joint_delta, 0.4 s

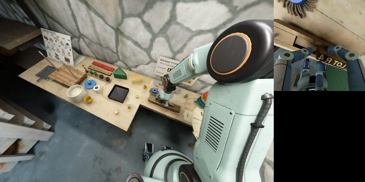R joints -11 27 119 -11 29 128, 390 65 70, -3 -7 -100, -29 -95 8, 39, tips 0 -26 146, 26 15 147, -23 14 147. Torso joints 281. Base. Camera 41 221 717, 53 9 -84, 16 -99 0

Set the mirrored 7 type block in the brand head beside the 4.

R481483455525562507505t500496501i500500499m497501500 B500500500
